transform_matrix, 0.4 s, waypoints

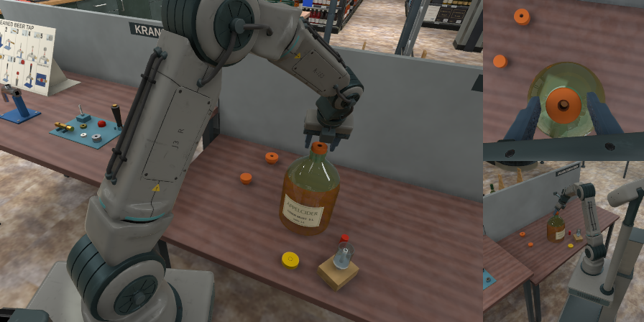R 494 -383 297, 41 -4 -91, -12 -99 -1, 57. Camera -188 -193 741, 80 3 -60, 6 -100 3
matrix: 0.906 -0.116 0.407 0.494 -0.110 -0.993 -0.039 -0.383 0.409 -0.010 -0.912 0.297; gripper: 0.057

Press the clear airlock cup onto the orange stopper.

matrix: 0.906 -0.125 0.403 0.479 -0.118 -0.992 -0.042 -0.388 0.405 -0.010 -0.914 0.316; gripper: 0.062
